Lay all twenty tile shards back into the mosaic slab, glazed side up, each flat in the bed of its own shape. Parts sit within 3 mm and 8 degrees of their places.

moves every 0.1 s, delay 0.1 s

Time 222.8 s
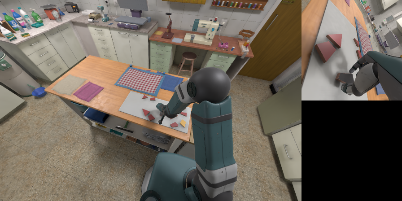C553 R521682360521596516446498584021t516521624i516572625m506543574e536548299 E519553

R502503506496513509500
R504500506494520514500
R504500506493526518500
R504500505495529520500
R506500504497530521500
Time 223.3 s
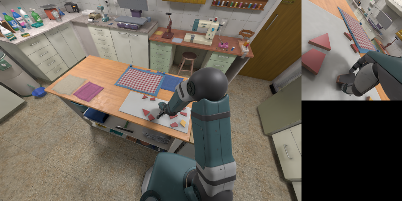C553 R521684362501600503478497597022t515521624i516572625m506543574e537550302 E519553

R507500502499530522500
R506501501502529523500
R506501500505528524500
R507502499507526525500
R506503498510523524500
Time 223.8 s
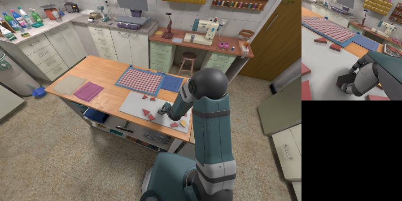C553 R523684364462591516532497595022t515521624i516572625m506543574e540552305 E519553

R505503498511519522500
R504503498510513518500
R503502499508508512500
R501500499502502502500
R500497500497496495500
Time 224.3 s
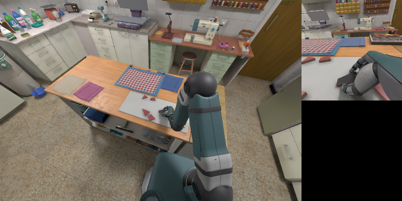C553 R524684363443571541557498582021t516521624i516572625m506543574e540562313 E519553

R499490501496496494500
R499484501497497496500
R500488500
R500495500
hold
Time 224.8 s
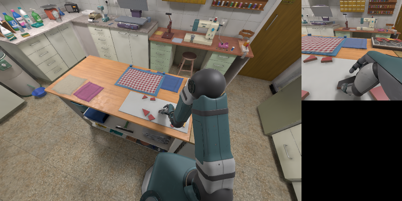C553 R524680364447577535552498585021t516521624i516572625m506543574e541555307 E519553

hold
R501499501497495493500
R501498503493490486500t500504499i500496499m500500499
R501498505491483479500t500503500i500497500m500500501
R502498505490476474500t500503500i500497500m500500499
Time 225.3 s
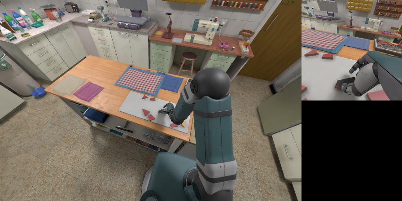C553 R524680364455586524543497590019t516523624i516570625m506543573e541552305 E519553

R502498505492472472500t500502500m500500498
R502499504495469472500t499500500m499500500
R502500503499467473500t500502500i500497500m500500499
R502500502503467474500t500501500i500499500m500500502
R502500500506466475500t500500501i500501500
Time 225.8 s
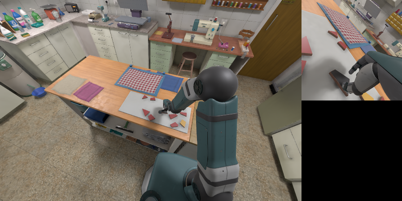C553 R527680365499600503486497599015t515525624i516567625m506543573e541548300 E519553

R502501499509467475500i499502500
R502502499512470477500
R502502498513475480500
R502502497511482485500
R502502498509488490500t500500499
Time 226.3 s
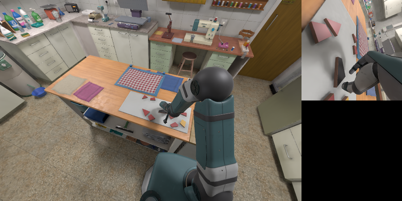C553 R530680366532590530436497577016t515525625i515569625m506543574e539549301 E519553

R501501499505494494500
hold
R500500500500500500500
hold
R500501500
R501507501499502501500
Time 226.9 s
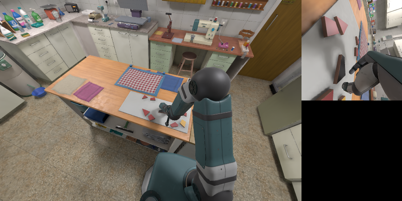C553 R530680366536585538430497571016t515525624i515569625m506543574e539550302 E519553

R501513501497504503500
R500510499495507506500
R499502496492511509500
R499498494490517514500
R500499494489522518500
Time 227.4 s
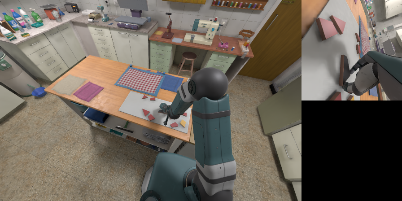C553 R530684365530592525440497580016t515525624i515569625m506543574e539552304 E519553

R500499493490526520500
R499499492491527521500
R498499491494528521500
R497500492496528522500
R497500492499527522500
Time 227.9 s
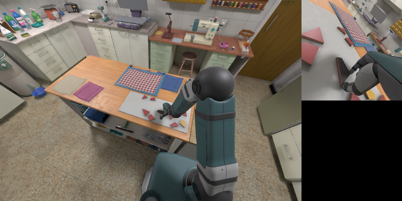C553 R528684360498600503487497599016t515525624i515569625m506543574e541549302 E519553

R497501492501527522500
R496501492503524522500
R496502493504521520500
R497502495505516516500
R498501497504510511500
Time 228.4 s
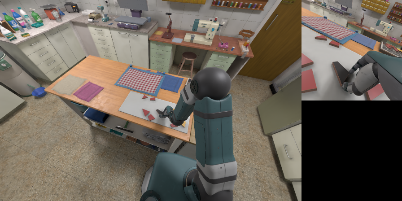C553 R524684356462591515532497595016t515525624i515569625m506543574e540551304 E519553

R500500499501502502500
R501497502498496496500t500499501
R501490502498496495500
R501484501499497497500
R500488500
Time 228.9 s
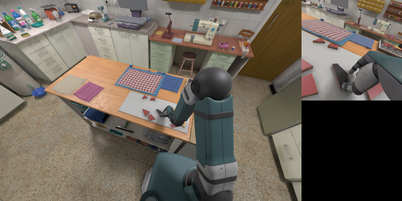C553 R524682356461591516534497594017t515524625i515569625m506543574e541550303 E519553

hold
hold
hold
hold
R500500500500498498500t500489499i500512500
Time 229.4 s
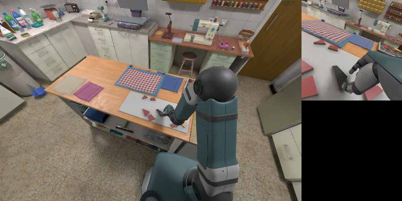C553 R524679356462591516533497594017t515524625i515569625m506543574e541548300 E519553

R499500501499496496500t500477499i500523500
R497499503498492493500t500480500
R496499504497488490500
R494499505497484486500
R493499506498480484500
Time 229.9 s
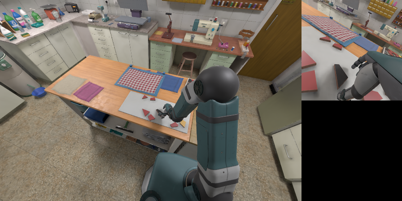C553 R523680357473596508518497598050t515503625i515591625m506543574e540547299 E519553

R493500505499478483500
R492501505500476482500
R492500505502475482500
R492500504504475483500
R492501503505476484500
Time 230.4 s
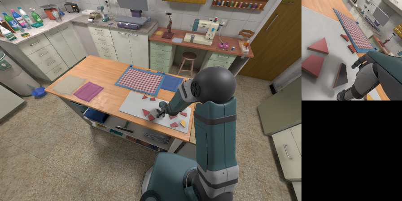C553 R521680360503600503473498596050t515502625i515592625m506543574e538546298 E519553

R493501503506478486500
R494501502506482488500
R495501501506486491500
R497500500505490494500
R498500500503494496500
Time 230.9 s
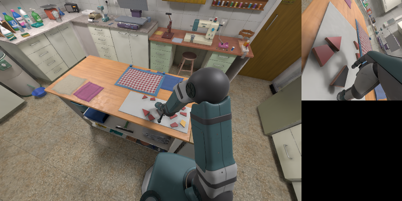C553 R518680362522596517443498582050t515502625i515592625m506543574e535548299 E519553

R499500500501497498500
hold
hold
R497502500501497499500t500504500i500494500
R495504501502495497500
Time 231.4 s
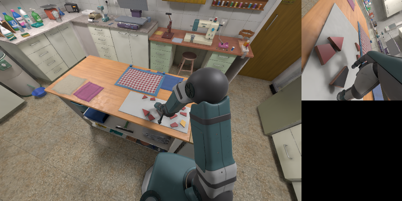C553 R518680362524595521438498579050t515502625i515591625m506543574e535548299 E519553

R496509501502496498500i500494500
R498512500t500503500i500494500
Rt500503500i500494500
R500502500t500503500i500495500
Rt500499500i500499500
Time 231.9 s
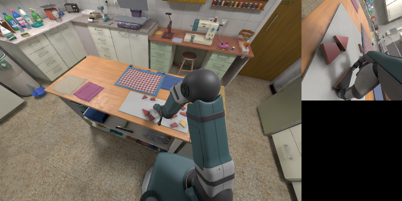C553 R517684362526593524434498576041t515507625i515582625m506543574e533551302 E519553

Rt500503500i500496500m500500499
Rm500500497
R500499499t500504500
R500491499t500504500m500500497
R500484500m500500497
R500488500i500496500
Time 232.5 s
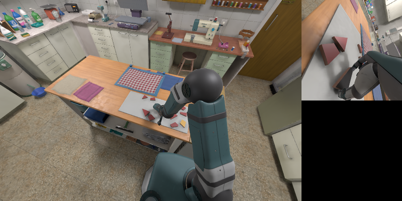C553 R517682362526593524434498576040t515507625i515581625m506543571e533550300 E519553

hold
hold
R507492504500502500500
R515484509500504500500
R527480516501507500500
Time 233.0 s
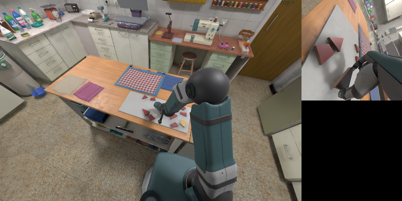C553 R519677363526593524436498577039t515507625i514580625m506543569e535547298 E519553

R538480524501510501500
R547483529501513501500
R552488531501513501500
R554492532501513501500
R555495532501513501500
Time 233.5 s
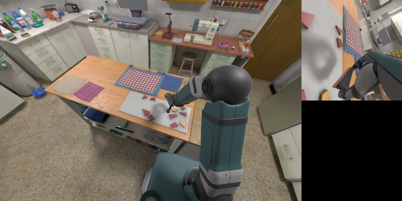C553 R540669377529594520453496588039t515507625i514580625m506543569e544544296 E519553

R556498532501512501500
R556499532502512500500
R556500532502511500500
R556500532502511501500
R556500532502511501500
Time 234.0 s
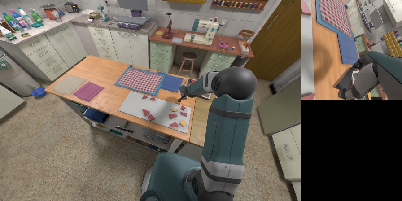C553 R570668394531594515474493596039t515507625i514580625m506543569e556550303 E519553

R556501532502510500500
R556502532502509500500
R555503532502508500500
R554505532502508500500
R553508531502508500500
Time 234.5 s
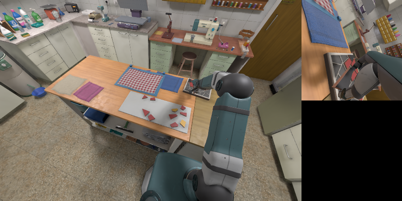C553 R599669412532594512492491599039t515507625i514580625m506543569e568563312 E519553

R547511527502507500500
R538512523502505500500
R527512516502503500500
R517511510501502500500
R508507505
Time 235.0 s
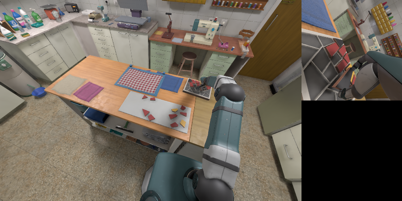C553 R619674423532594510501489599039t515507625i514580625m506543569e578581319 E519553

hold
R500500500501500499500
hold
hold
R500505500
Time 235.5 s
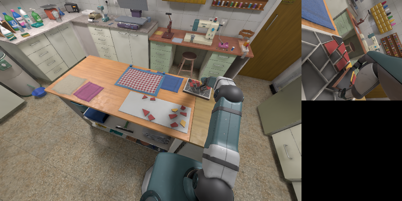C553 R621676425533594511502488599039t515507625i514580625m506543569e579584320 E519553

R500510499t499503500i501497500
hold
R500502500t500502500
Rm500500501
R500500500i500498500
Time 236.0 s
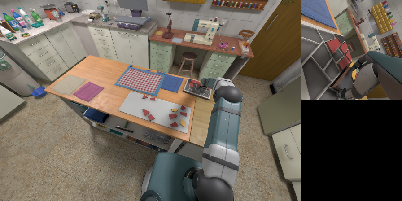C553 R621679425533594511502488599040t514507625i515580626m506543569e579585320 E519553

Rt500502500
Rt500501500i500499500
Rt500499500i500501500m500500499
Rt500497500i500503500
Rt500498500i500506500m500500501
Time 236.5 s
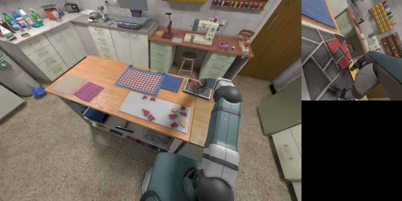C553 R621679425533594511502488599041t515507624i515581626m506543569e579585320 E519553

Rt500501500m500500503
R500499500m500500504
R500495500
R500490500i500501500m500500502
R500486500
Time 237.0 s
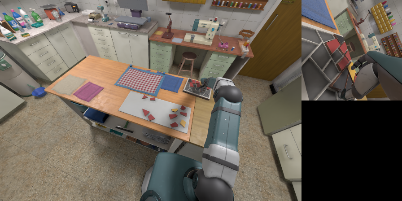C553 R621678425533594511502488599043t515507624i515586626m506543573e579585320 E519553

R500486500
R500492500
R500497500
hold
hold
R490499494499499500500t500505500i500495500
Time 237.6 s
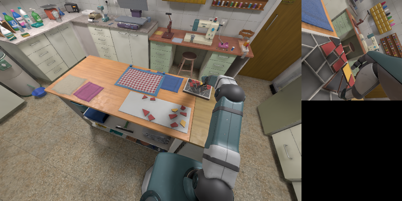C553 R621673425533594511502488599043t515507624i515587626m506543574e579582319 E519553

R479497489499498501500t500501500i500499500
R466496483499497501500t501503500i500497500m500500498
R456497478499496502500t501503500i500496500m500500501
R449498474499496502500m500500501
R446498473498495503500t500504500i500496500
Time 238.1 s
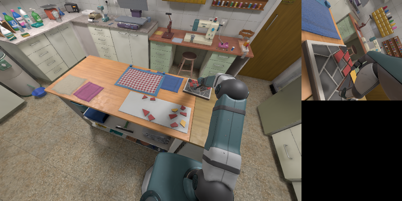C553 R607671418531595511498489599038t515510625i515583626m506543573e573571316 E519553

R444498473498494503500i500496500
R443498473498494503500t500503500
R443499472498493502500t500499500i500499500
R443500472498493502500t500504499i500495499m500500498
R443500473498493503500t500503500i500499500m500501500
